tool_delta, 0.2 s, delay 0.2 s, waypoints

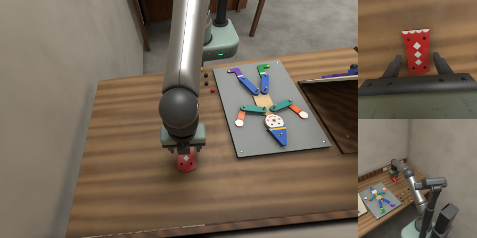R -24 481 177, 0 100 0, 100 0 2, 69. Camera 517, -8 86 51, 100 9 0

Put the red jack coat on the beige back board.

R500500521500500500500
